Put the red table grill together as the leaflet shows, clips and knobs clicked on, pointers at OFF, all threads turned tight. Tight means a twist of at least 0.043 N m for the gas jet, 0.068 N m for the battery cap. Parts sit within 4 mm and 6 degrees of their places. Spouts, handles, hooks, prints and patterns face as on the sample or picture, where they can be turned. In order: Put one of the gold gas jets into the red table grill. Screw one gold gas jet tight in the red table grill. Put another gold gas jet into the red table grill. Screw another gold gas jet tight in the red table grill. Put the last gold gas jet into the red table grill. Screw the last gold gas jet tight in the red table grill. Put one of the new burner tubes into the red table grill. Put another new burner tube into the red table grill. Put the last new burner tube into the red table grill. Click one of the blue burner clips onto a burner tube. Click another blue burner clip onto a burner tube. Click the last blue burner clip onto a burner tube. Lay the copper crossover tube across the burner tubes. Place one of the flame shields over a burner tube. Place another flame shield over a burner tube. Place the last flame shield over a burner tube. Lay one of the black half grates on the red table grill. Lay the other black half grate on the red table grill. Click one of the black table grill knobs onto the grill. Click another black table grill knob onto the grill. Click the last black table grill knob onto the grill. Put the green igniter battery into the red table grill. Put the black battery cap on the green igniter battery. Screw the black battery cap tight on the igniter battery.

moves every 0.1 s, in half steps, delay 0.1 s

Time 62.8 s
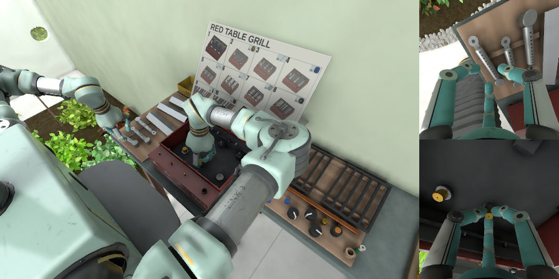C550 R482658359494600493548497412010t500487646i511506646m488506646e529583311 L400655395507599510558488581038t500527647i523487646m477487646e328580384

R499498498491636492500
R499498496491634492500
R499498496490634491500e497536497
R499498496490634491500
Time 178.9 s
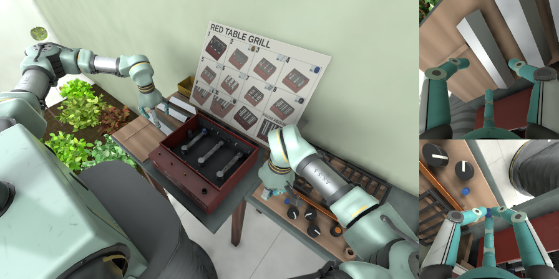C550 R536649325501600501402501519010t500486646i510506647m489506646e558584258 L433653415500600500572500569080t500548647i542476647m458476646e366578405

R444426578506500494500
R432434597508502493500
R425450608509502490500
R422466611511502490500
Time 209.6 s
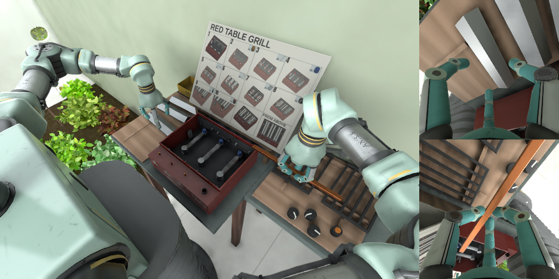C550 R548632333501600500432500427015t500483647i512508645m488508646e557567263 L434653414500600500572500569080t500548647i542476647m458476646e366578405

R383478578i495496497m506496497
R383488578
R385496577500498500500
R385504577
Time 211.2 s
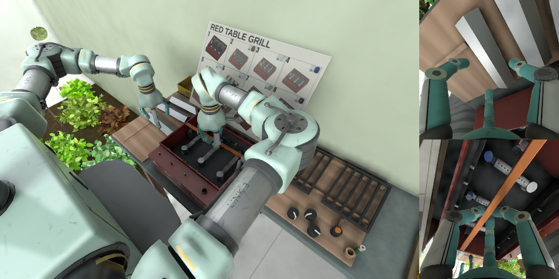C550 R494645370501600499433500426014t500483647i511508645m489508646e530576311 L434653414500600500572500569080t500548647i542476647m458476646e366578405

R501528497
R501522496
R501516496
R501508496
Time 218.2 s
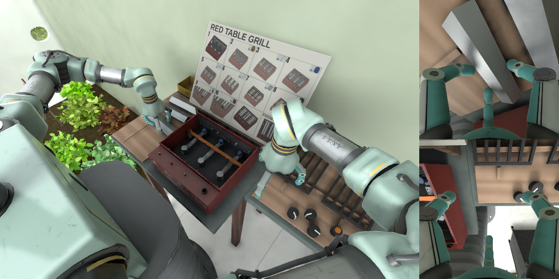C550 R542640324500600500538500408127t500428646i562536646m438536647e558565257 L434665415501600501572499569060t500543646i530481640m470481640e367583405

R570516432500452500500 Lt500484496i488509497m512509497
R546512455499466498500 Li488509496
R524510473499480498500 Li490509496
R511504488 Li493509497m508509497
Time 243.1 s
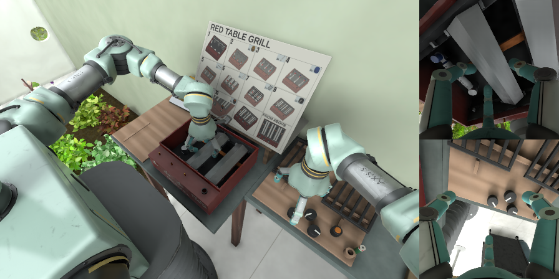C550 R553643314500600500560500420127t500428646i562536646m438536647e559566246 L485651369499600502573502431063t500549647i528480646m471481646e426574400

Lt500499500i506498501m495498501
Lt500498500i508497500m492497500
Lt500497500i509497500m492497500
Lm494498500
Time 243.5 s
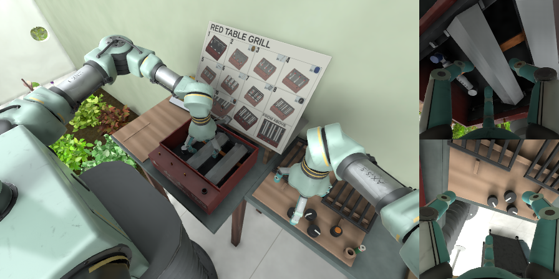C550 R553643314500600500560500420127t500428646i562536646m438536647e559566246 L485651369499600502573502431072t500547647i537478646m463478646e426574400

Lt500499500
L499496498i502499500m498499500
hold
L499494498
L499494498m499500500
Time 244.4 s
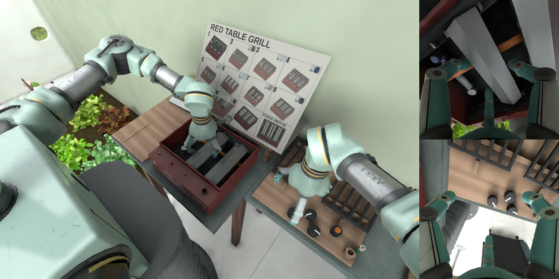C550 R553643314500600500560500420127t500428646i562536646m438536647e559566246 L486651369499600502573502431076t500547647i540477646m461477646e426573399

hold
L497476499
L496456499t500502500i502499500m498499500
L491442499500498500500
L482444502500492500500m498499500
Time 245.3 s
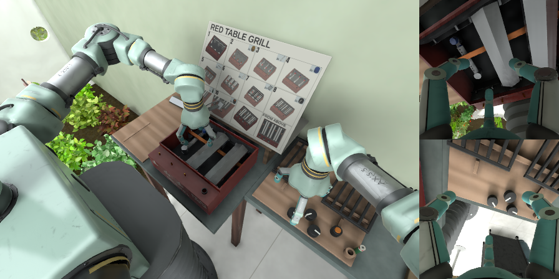C550 R553643314500600500560500420127t500428646i562536646m438536647e559566246 L478638374500600502584501446080t500548647i541476646m459476646e415565403

L406486597500432500500
L409494605500430500500
L417502611500428500500
L424510617500428500500
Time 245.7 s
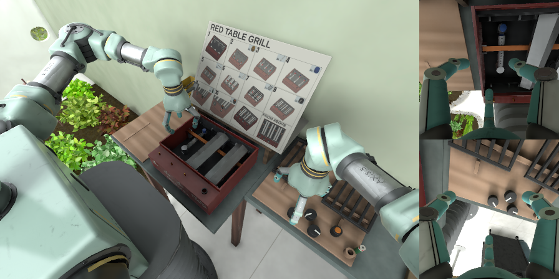C550 R552643315500600500560500420127t500428646i562536646m438536647e559566246 L460637395500600501600500492080t500548647i541476646m459476646e394566407

L434516622500428500500
L444522627502430499500
L460528632502430499500
L478534634502430499500
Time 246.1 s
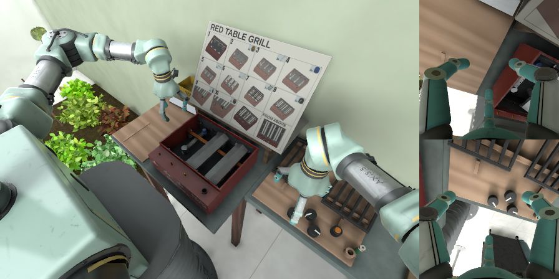C550 R552643315500600500560500420127t500428646i562536646m438536647e559566246 L451641418500600500594500535080t500548647i541476646m459476646e382571407

L501538633500428500500
L522542626500432500500
L536542606502440499500
L543538583502450499500
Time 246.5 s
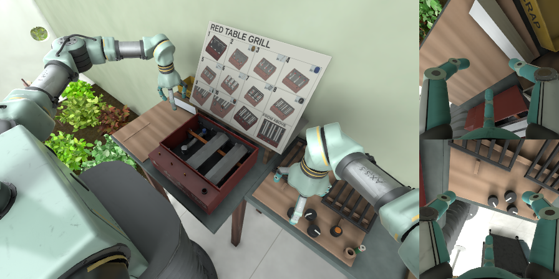C550 R552643315500600500560500420127t500428646i562536646m438536647e559566246 L453648438500600499575501567080t500548647i541476646m459476646e391576408

L536532551504466499500
L524524528502480499500
L511514509
hold
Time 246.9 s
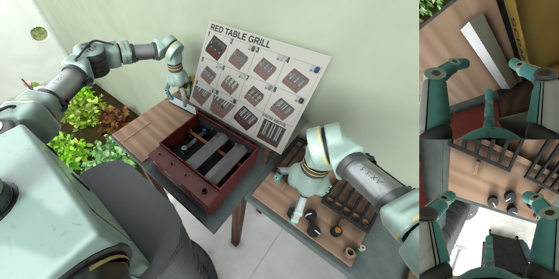C550 R552643315500600500560500420127t500428646i562536646m438536647e559566246 L458653446500600500563500578080t500548647i541476646m459476646e400581407

hold
hold
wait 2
L501496496
L501496496
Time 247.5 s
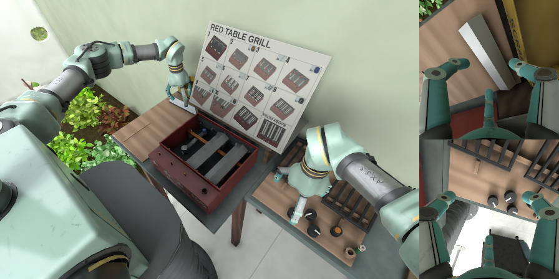C550 R552643315500600500560500420127t500428646i562536646m438536647e559566246 L459654445500600500563500578080t500548647i541476646m459476646e400581407

L501496496
hold
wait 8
L497502497
L497508497
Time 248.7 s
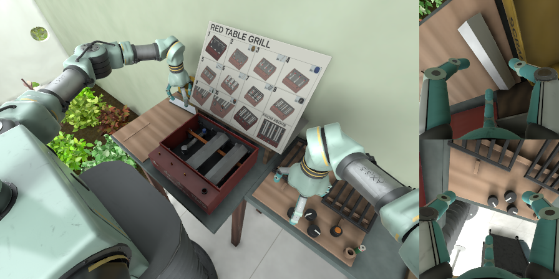C550 R552643315500600500560500420127t500428646i562536646m438536647e559566246 L459654445500600500563500578080t500548647i541476646m459476646e400581407

L497512497
L497514499
L497518499
L497524497t500496500i497502500m503502500
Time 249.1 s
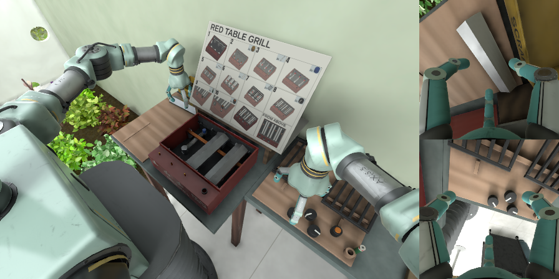C550 R552643315500600500560500420127t500428646i562536646m438536647e559566246 L459657445500600500563500578080t500548647i541476646m459476646e401583407

L499530496t500497500i496502500m504502500
L499534496t500492499i490506499m510506499
L499530498t500498500i497501500m503501500
L497524499i501499500m499499500
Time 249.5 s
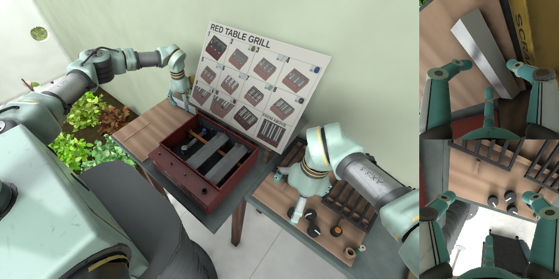C550 R552643315500600500560500420127t500428646i562536646m438536647e559566246 L459663445500600500563500578065t500542646i535480646m465480646e402586406

L497516499
L497510497
L499506496m499500500
L497506497
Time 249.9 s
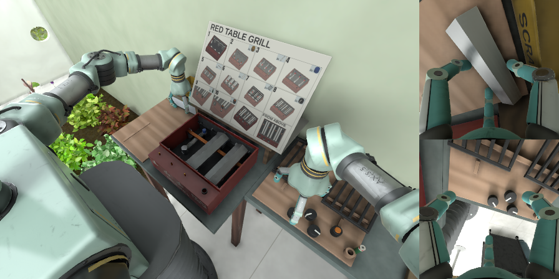C550 R552643314500600500560500420127t500428646i562536646m438536647e559566246 L459665445500600500563500578071t500544647i537478646m463478646e402588406

hold
Li501500501m498500501
Li497502495m502502495
Li490506487m510506487
Li490506487m505503494
L497506497500500500500t500497500i498502500m500501502
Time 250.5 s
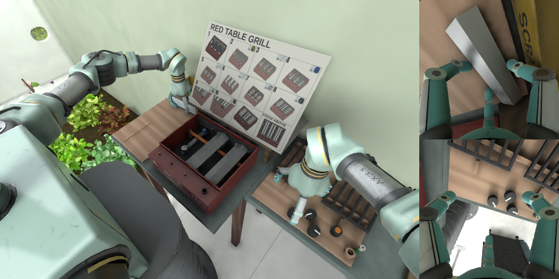C550 R552643314500600500560500420127t500428646i562536646m438536647e559566246 L459665445500600501563499578061t500544646i531481638m469481638e402588406

Lt500491498i498503505m503503503
Lt500486497i492506503m511507499
Lt500484496i490508500m513509496
Lt500485496i489508498m511509495
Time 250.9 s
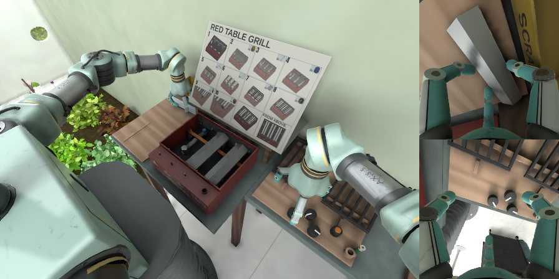C550 R552643314500600500560500420127t500428646i562536646m438536647e559566247 L459664445500600501563499578056t500543646i528481639m474481641e402587406

Li491508498
Lt500484495
L497508497m504507497
hold
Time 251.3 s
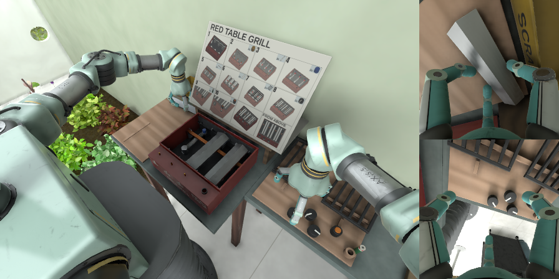C550 R552643314500600500560500420127t500428646i562536646m438536647e559566247 L459665445499600501563500578054t500543646i526481638m477482639e402587406

Li494510499m504507498
L497506497
L497504497
L493500498
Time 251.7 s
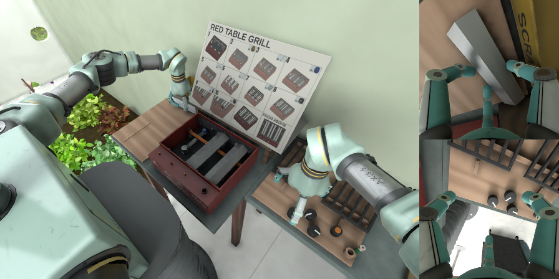C550 R552643314500600500560500420127t500428646i562536646m438536647e559566247 L459665445499600501563500578053t500543645i526480638m477482639e402587406

L485496501
L470490506i494512498
L456484509
L449470511
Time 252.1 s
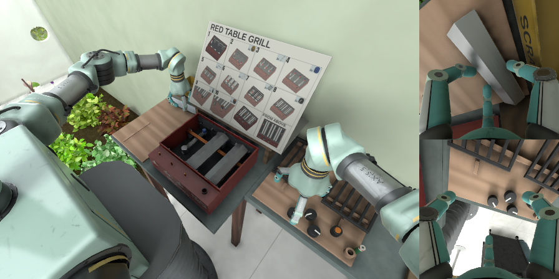C550 R553643315500600500560500420127t500428646i562536646m438536647e559566246 L456664446499600501563500578051t500542645i523482638m477482640e398586407

L451460510i500507499m504509496
L457450504499504498500i502504501m505510496
L464442493499510498500i502501501m506512495
L464434470500524500500t500485489i497501493m511515486
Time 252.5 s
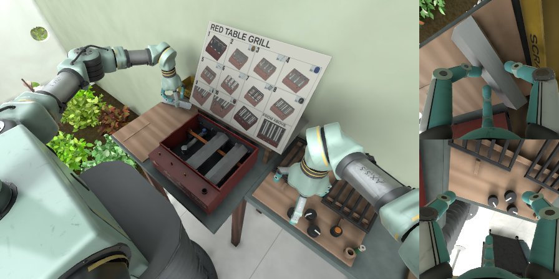C550 R552643315500600500560500420127t500428646i562536646m438536647e559566246 L448657448500600500564500577047t500538644i522490637m475480641e390582408

L460430444501538502500t500487490i493501491m511515486
L460430412503556501500i495501493m510514488
L466432387501570502500
L485438370501580504500t500488495i501499500m510513492e455456492
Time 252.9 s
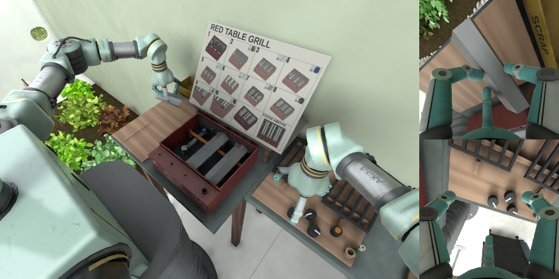C550 R552643315500600500560500420127t500428646i562536646m438536647e559566246 L441646437500600502581499558043t500537639i516491629m473479636e376574407

L507442365501582504500e485454494
L530452365502584506500
L547460370500584506500t500490497
L563472375500584506500t500490498i499500500
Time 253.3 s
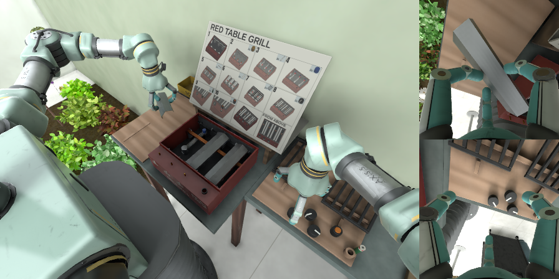C550 R552643315500600500560500420127t500428646i562536646m438536647e559566246 L444636411499600504600501505044t500537638i517490629m474479636e375566406

L571480381498582507500
L580488388499582504500
L586494399499580504500
L582502417499570504500
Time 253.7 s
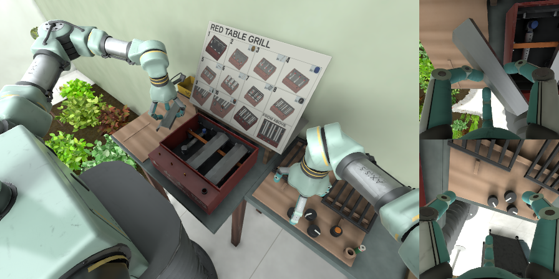C550 R552643315500600500560500420127t500428646i562536646m438536647e559566247 L456634394497600505592505461044t500537639i516490629m474479636e393562406

L572508439499558504500i501500501m511513492
L552516465499540503500
L530520483498524501500
L511524496
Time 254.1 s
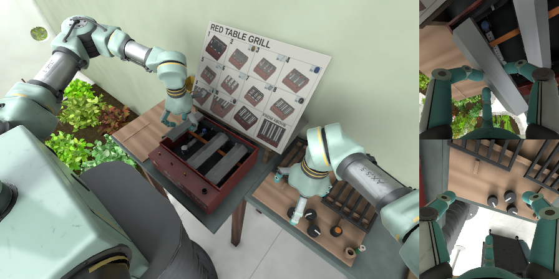C550 R553643314500600500560500420127t500428646i562536646m438536647e559566246 L469636384496600506573507432044t500537639i517490630m474478635e407562404

L502524499
L498524501
L497520499
L497512499
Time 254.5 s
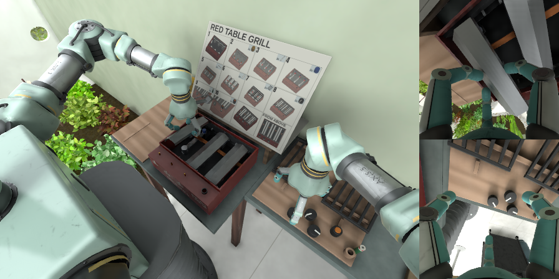C550 R552643315500600500560500420127t500428646i562536646m438536647e559566246 L470641384496600505572506431044t500537639i517490630m475478635e408565405

hold
hold
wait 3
L496496501
hold
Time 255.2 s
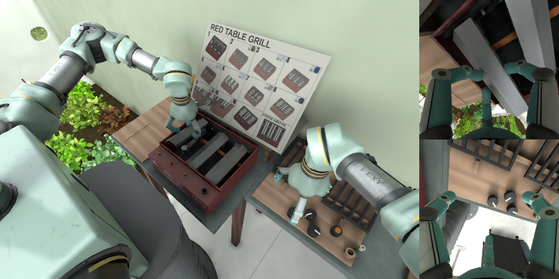C550 R552643314500600500560500420127t500428646i562536646m438536647e559566246 L470642384496600505572506431044t500537639i517490630m475478635e408565405

hold
Lm511513492
hold
hold
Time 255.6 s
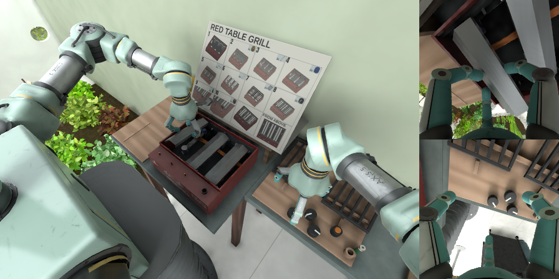C550 R552643315500600500560500420127t500428646i562536646m438536647e559566246 L469642384496600505572506431044t500537639i517490630m475478635e408565405

hold
hold
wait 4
L499498496506502500500
L501500496512504498500
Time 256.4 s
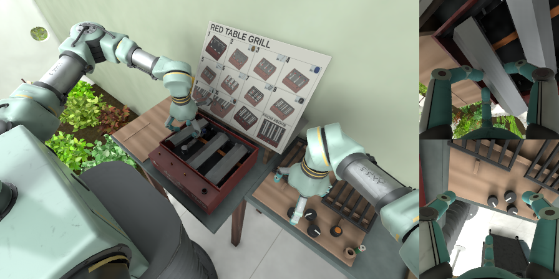C550 R552643315500600500560500420127t500428646i562536646m438536647e559566246 L469642384496600506572507431044t500537639i517490630m475478635e408565405

L502502495518506496500
L502502495518506496500
L500502494518506496500
L500502494518506498500
